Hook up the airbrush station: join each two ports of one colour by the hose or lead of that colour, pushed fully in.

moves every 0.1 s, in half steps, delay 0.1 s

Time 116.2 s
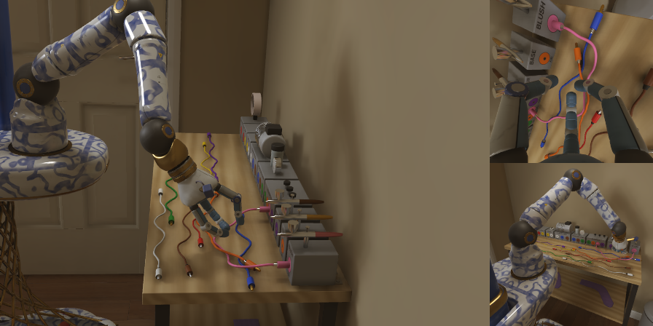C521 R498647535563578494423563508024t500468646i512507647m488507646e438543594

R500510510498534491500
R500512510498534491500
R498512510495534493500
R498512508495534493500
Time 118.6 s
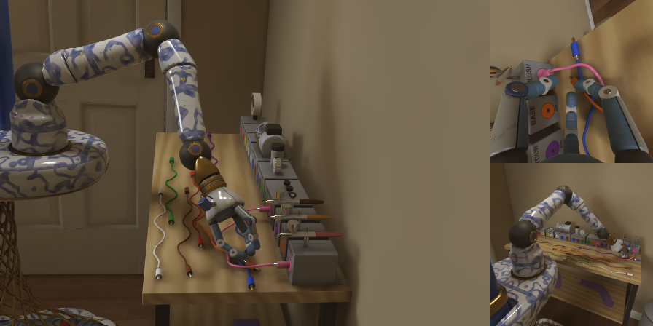C521 R511656526551564443457577548024t500468646i512507647m488507646e451561616

R505522497
R509512508500494500500
R515506515500488500500
R517502518500484500500
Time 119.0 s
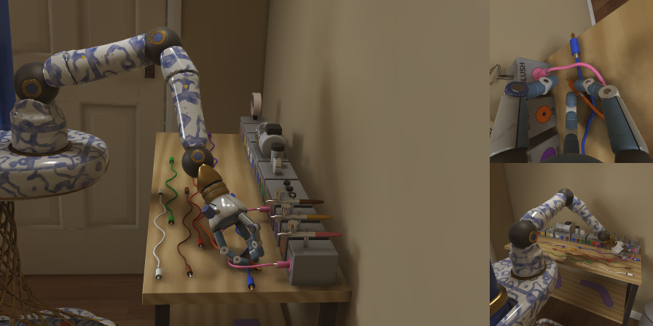C521 R513660527554564445455577546024t500468646i512506647m488507646e452565615

R519502516500482500500i498501500
R519502516500484500500i498502500
R517502518502486500500i497502500
R505500515502490500500i497502500
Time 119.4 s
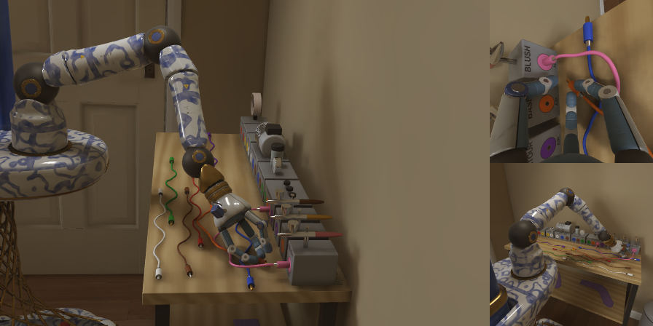C521 R517660531559564451450577541024t500468646i512507647m488507646e452564613

R491500512m501500501
R483504513m502500501
R483508511i499501499m503500500
R488512510i500500499
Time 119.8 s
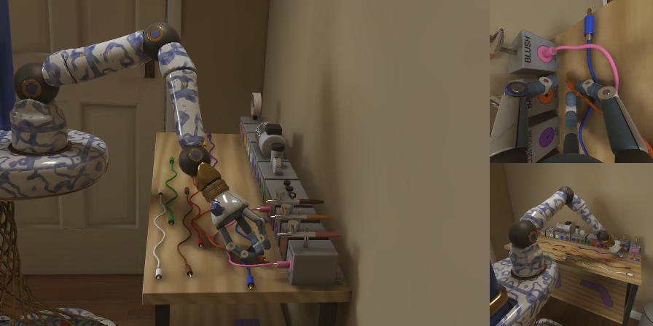C521 R515659534561564453449577539023t500468646i511507647m488506648e451562614

R489516506i501500499m504501498
R495516505500500500500i501501500m503504498
R498514502i501504500m503507498
hold
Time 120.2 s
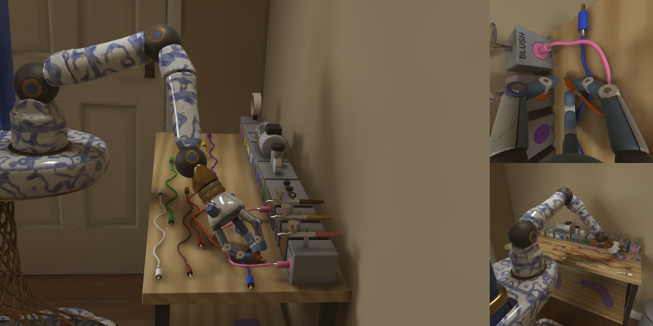C521 R514661535561564453449577539023t500468646i514504646m488504646e452564616

hold
hold
Ri489498498m509495498
Ri486499499m511494499
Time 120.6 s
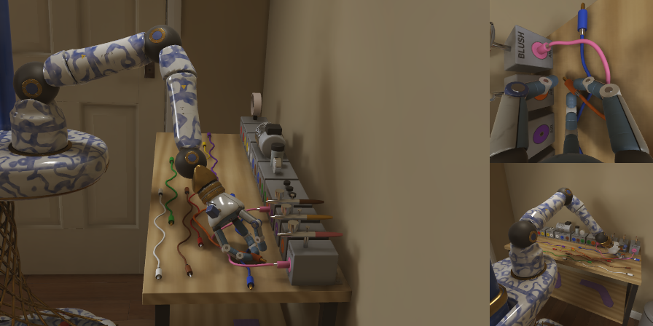C521 R514661535561564453449577539025t500468646i514504645m488507645e452564616

hold
Rm512497497
Ri489502497m513499495
Rm513500495
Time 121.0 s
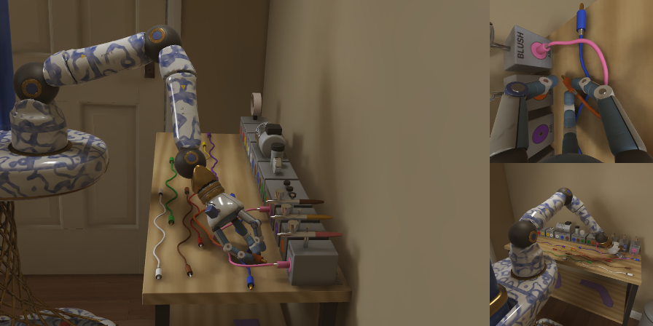C521 R513661535561564453449577539022t500468646i512501648m487503649e452564616

hold
hold
hold
Ri499500500m500508497
Ri499500500m498514498
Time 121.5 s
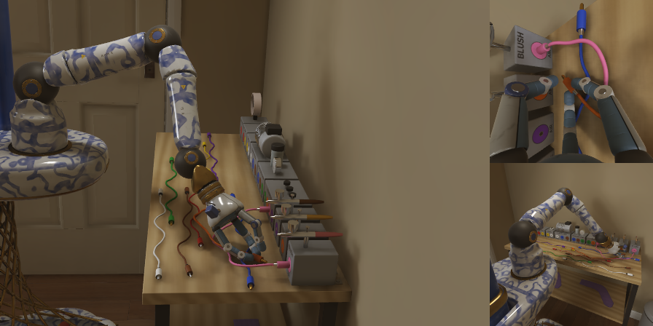C521 R513661535561564453449577539023t500468646i512501648m487504648e452564616

Rm498517498
Ri499501500m502515498
Ri498502499m504514500
Ri497502499m506511503
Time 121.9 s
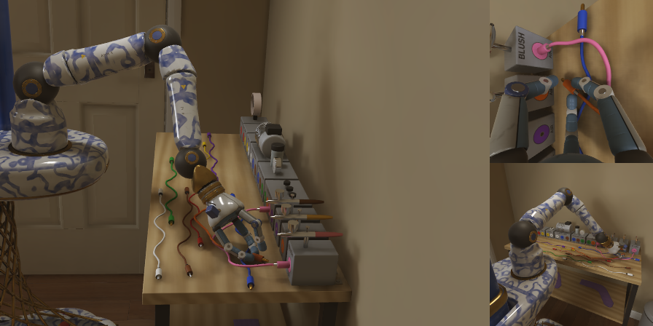C521 R514661535561564453450577539025t500468646i513501648m486509644e452564616

Rm512505501
Ri495501499m514501500
Ri494500498m513499499
Ri491500497m510499499
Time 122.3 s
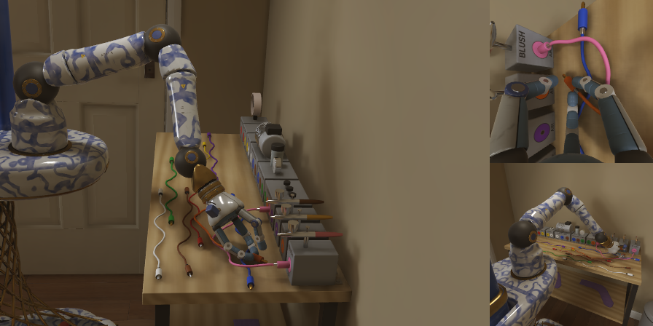C521 R514661535561564453450577539023t500468646i515501649m492507647e452564616

Ri487501496m507499499
Ri484502495m503500498
Ri482503494m499502497
Ri482504494m494506499
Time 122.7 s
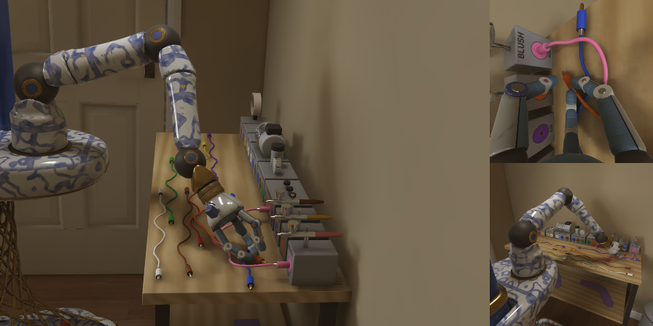C521 R513661535561564453449577539021t500468646i512500648m490505648e452564616

R502506500i485506494m494508498
Ri489506496m499508497
Ri496505499m505508498
Ri504504502m512506499
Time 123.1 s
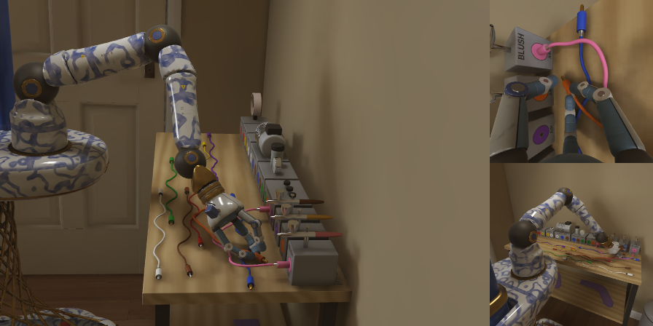C521 R513661534561564453450577539022t500468646i504503645m482508645e452564616

R499502504i511502504m516505500
R495488505i515499505m517506500
R486470507i513496503m515503499
R477456513500496500500i506494501m509496500
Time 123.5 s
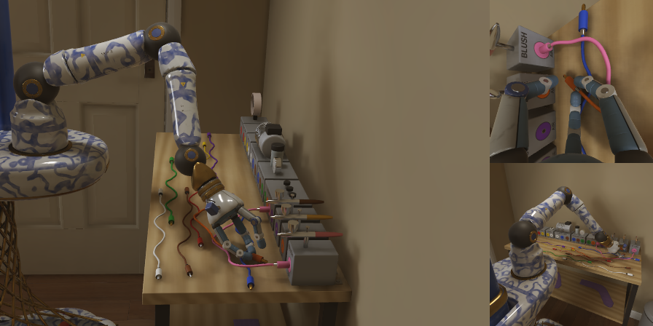C521 R513659536561564453449577539028t500468646i519503650m496514646e451562617

R472458517500492500500i495500498m495493501e471440500
R472476517500492500500i490504497m490495501e476452499
R474492515i491506496m490497500e485472505
R486500509500498500500m493500500
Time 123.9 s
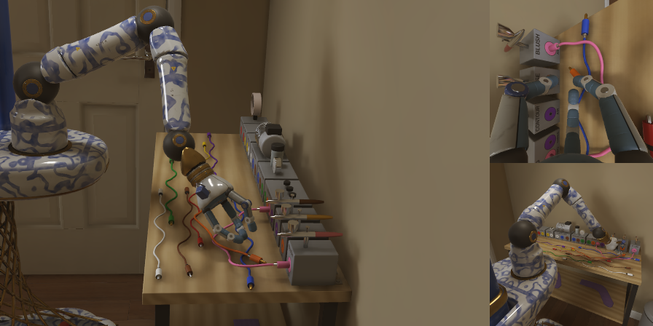C521 R507651539563564456448577537022t500468646i515503649m493507646e447553618

Ri498503499
hold
Ri500501500
R505504495
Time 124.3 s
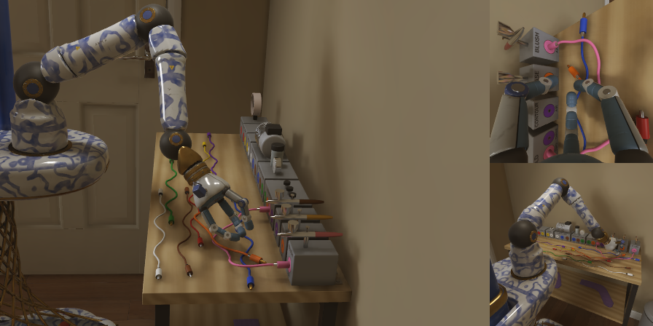C521 R506651540563564456447577537023t500468646i511506647m488507646e446552618

R520512482500502500500
R533522470500504500500
R533528468500504500500
R526530473500504500500
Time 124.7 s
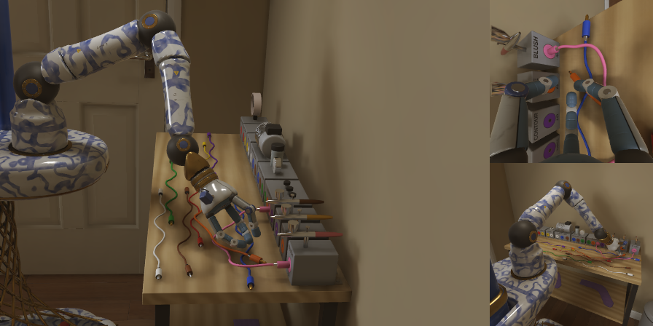C521 R511654535562564455448577538023t500468646i512507647m488507646e448555616

R515528485
R506524499
R508514512500492500500
R514504519500486500500
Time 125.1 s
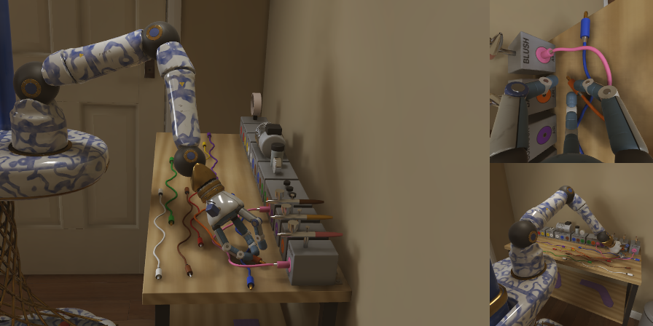C521 R514660533562564455448577538023t500468646i512506647m488507646e451561613

R516502522500482500500i499502500
R512502521500484500500i499503500
R499500516i498504500
R487500512i498504500
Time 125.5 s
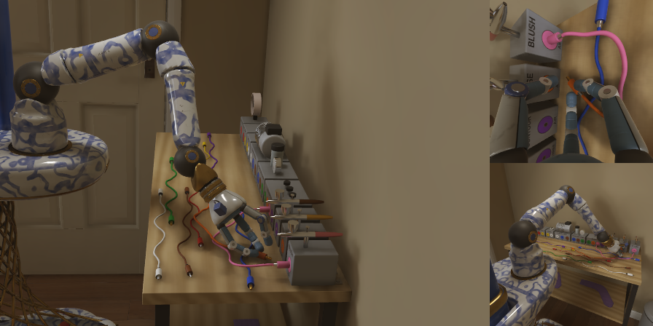C521 R516659537566564462444577532024t500468646i512507647m488507646e451561612

R481504510
R484510509i500501500
R486514507i501498500
R491514504i501497500
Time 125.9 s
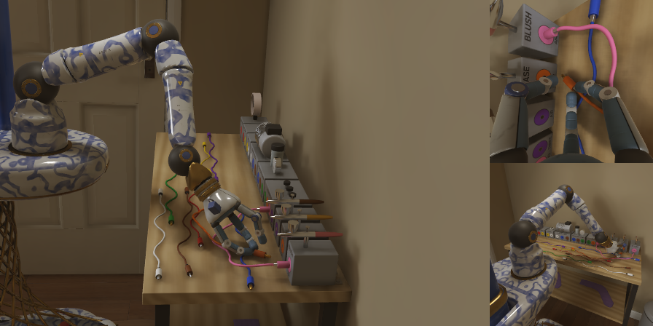C521 R513660540566564462444577532024t500468646i510509646m488507646e451560614

R496512501i501499500
R498510500
hold
hold
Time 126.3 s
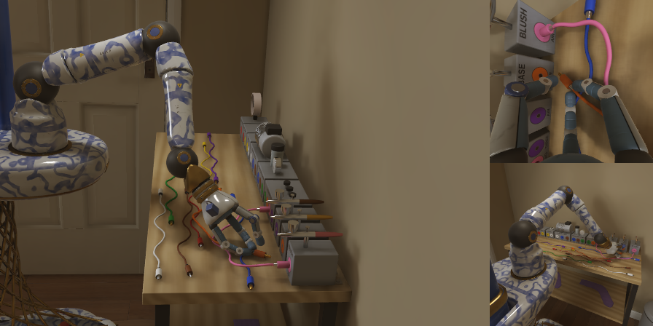C521 R512661540567564462444577532022t500468646i511504645m488504646e451561615

Ri496500500m505500501
Ri493498498m508498498
Ri493499499
hold
Rm512499495
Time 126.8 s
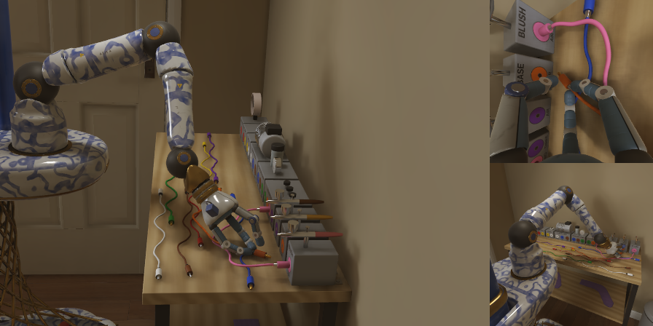C521 R512662540566564462444577532018t500468646i509502646m490503646e451562615

Rm518499492
Ri495500498m522499490
Ri491501496m522500489
Ri486501494m523499487
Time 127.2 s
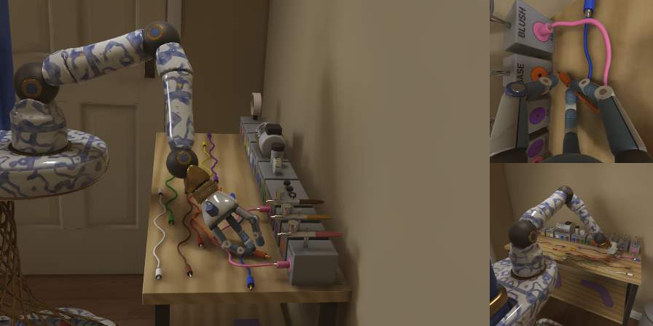C521 R512662540566564462444577532015t500468646i509502646m495502645e451562615

Ri481502491m523499486
Ri476502489
Ri474503488m522499486
R498502500i474503487m521499486
R500488500
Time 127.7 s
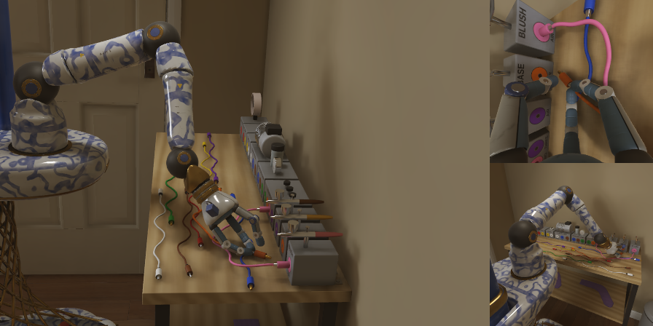C521 R512662540566564462444577532015t500468646i509502646m495503645e451562615

R500472500
R500464500
R500468500i496496497m502495498
R500484500i493493494m503491496
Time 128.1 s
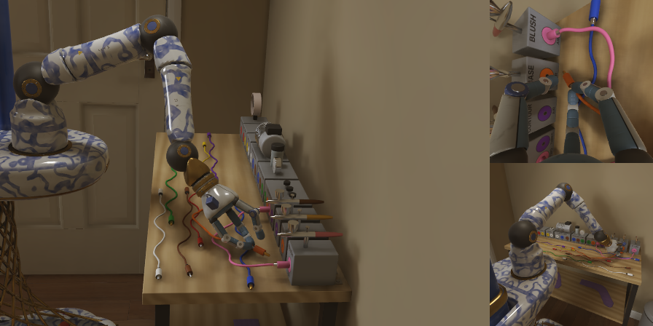C521 R512656540566564462444577532017t500468646i507506646m495506646e449557615

Ri490491492m504489495
R500502500i485493490m508491494
Ri481497489m510495494
Ri478503488m513500495
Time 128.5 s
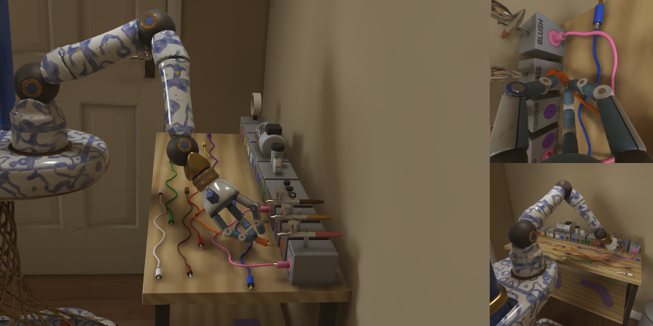C521 R512654540566564462444577532016t500468646i508497644m493497643e448555615

hold
hold
hold
hold
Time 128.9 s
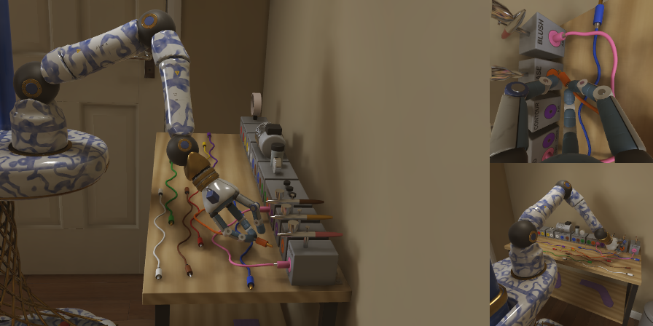C521 R512654540566564462444577532014t500468646i507499645m494500644e448555615

hold
hold
hold
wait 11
R492496488500494498500
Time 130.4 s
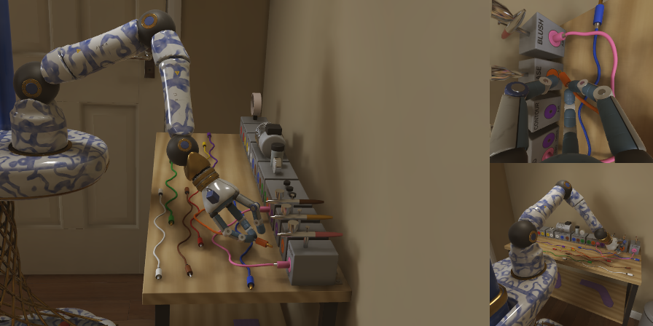C521 R512654540566564462444577532014t500468646i507499645m494500644e448555615

R484492480500488498500
R484494480500478498500
R488498489500468498500
R490502492500462498500
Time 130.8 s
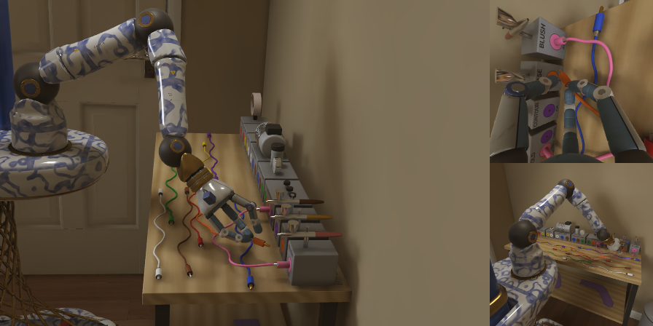C521 R510652537570564468442577527014t500468646i507499645m494500644e447553609

R492504490500462498500
R494508491500462500500
R496510491500462500500
R500510492502464498500
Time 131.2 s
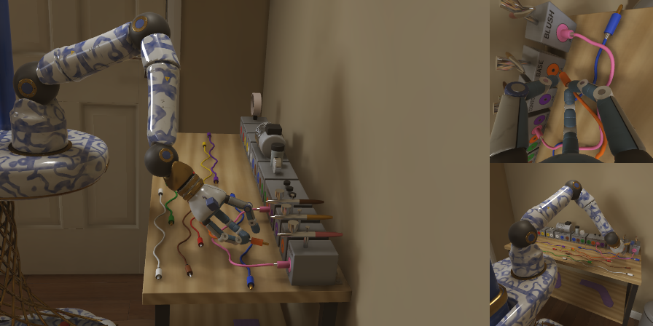C521 R508653536577563491437577507014t500468646i507499645m494500644e446556595

R506510493502466498500
R515514497500478498500
R525514499500488498500
R518510500
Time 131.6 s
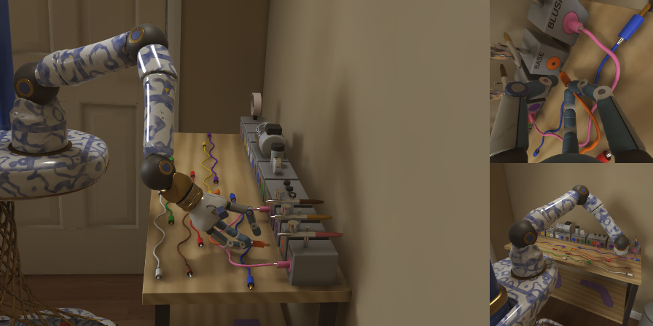C521 R510655535578563506438578495014t500468646i507500645m494500644e447561589

R506506499
R500502500
hold
hold
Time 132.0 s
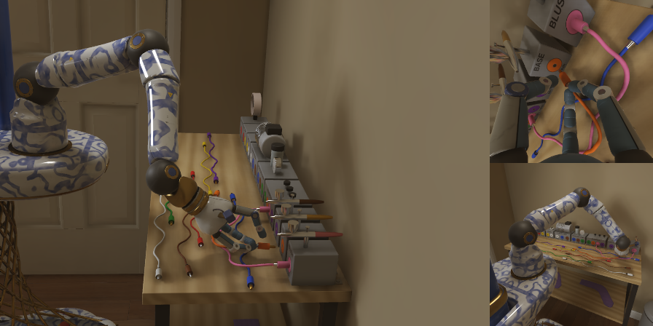C521 R512656535578562508438578494014t500468646i507500645m494500644e447563588

Ri495503499m503503500
Ri493506498m505504499
Ri489507496m507505498
Ri485505493m510503496
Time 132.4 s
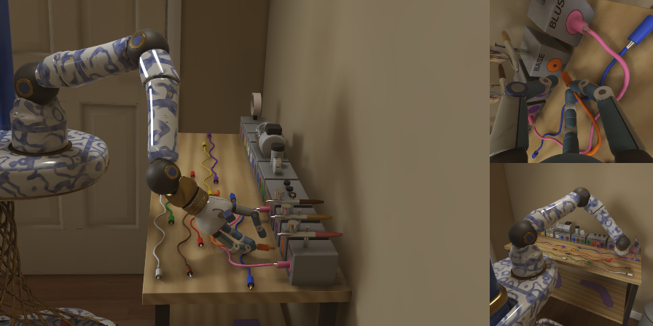C521 R512656535578562508438578494016t500468646i508503646m493503646e447563588

Ri482501490m512499494
Ri480496487m514493491
hold
R506494501
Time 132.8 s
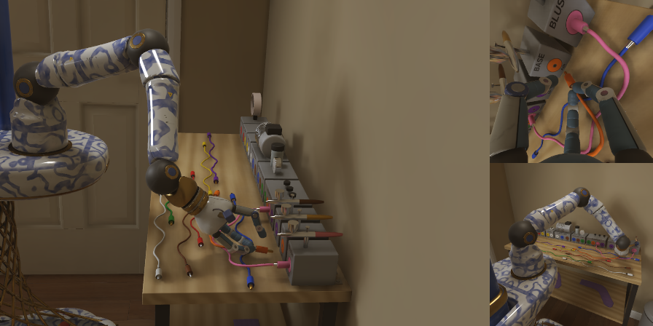C521 R512656535578562508438578494018t500468646i507506646m494507646e447563588

R512486501
R514486501
R516490501
R514498503
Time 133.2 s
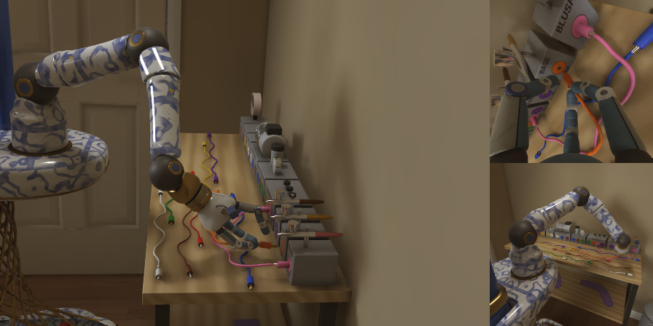C521 R514654535578562508438578494016t500468646i507504645m494505645e447562589

R509504504
R507508506
R505510505
R505510505
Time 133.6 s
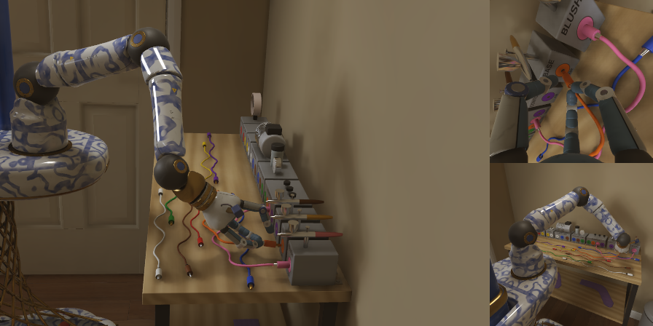C521 R516654536578562508438578494016t500468646i507504645m494505645e447562589

R505508503
R506504501500498498500i495497498m504496499
R508504500499496496500i492495497m506494498
R509504498500494492500i489494495m508492497
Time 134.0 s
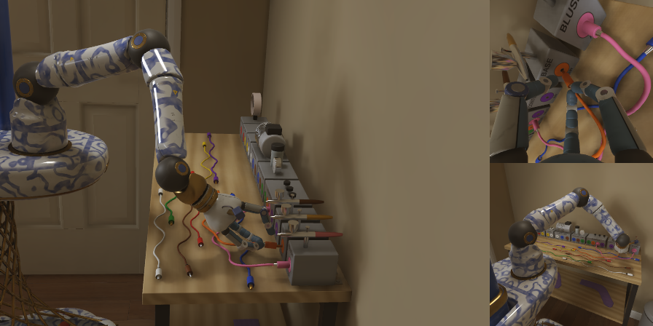C521 R517655537578562509438578494017t500468646i508504646m493505645e448563589

R511506496502492488500i484492492m511491494
R513508497503490486500i481492489m514490492
R515508499501490488500i479493486m517491490
R514504503500494492500
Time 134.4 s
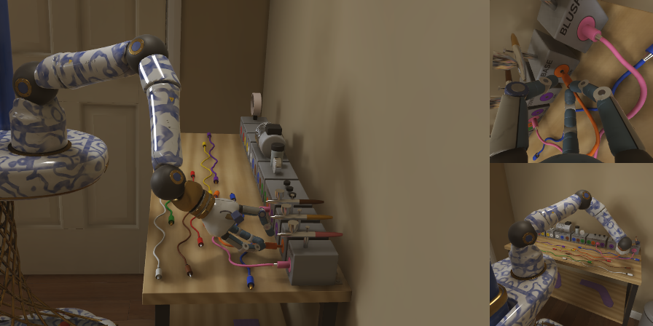C521 R517655535581557513444582491015t500468646i507501646m493501646e447566585

hold
R515504505i495504497m506505497
Ri492506496m508507496
Ri489506495m511508495
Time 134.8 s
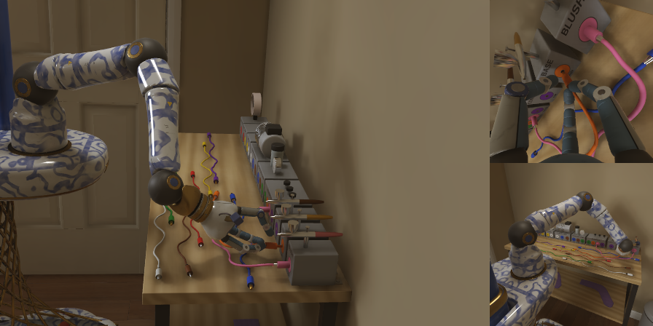C521 R517655535583555514446584490015t500468646i508501645m493501645e447568583

Ri485500493m514502493
Ri483492491m517495491
Ri486488492m516490492
Ri502501500m498501500
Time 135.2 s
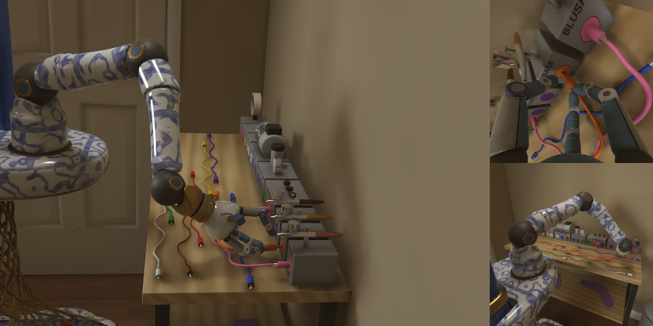C521 R518656536583554515447584490022t500468646i507510646m492510646e447568584

Ri504505500m497505500
Ri504509499m496509499
Ri502504499
Ri501498501m499498501
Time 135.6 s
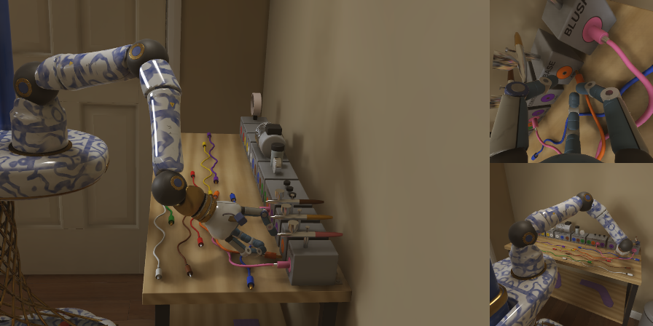C521 R519656536583554515447584490027t500468646i510513645m490513645e448568584

Ri501494501m500494501
Ri500494501m500493501
Ri500496501
Ri500497501m500497501
